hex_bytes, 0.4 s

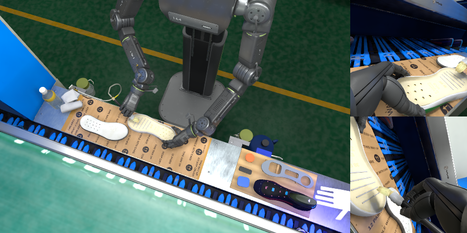R -250 1159 469, -50 85 -14, -17 -25 -95, 10, tips 13 28 105, 17 52 105, 4 50 105, -10 46 101, -23 47 92. L -58 1226 375, -66 65 39, 51 1 86, 70, tips 13 2 105, 18 -79 106, 3 -81 106, -10 -80 102, -23 -79 90. Base. Camera 1252, -2 93 36, 100 2 0

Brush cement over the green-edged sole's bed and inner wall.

7CF7068D58147D8789FFF800800800800800800800800800800800800800800800800800800800800800508800800800800800800800800800800800800800800800800800800
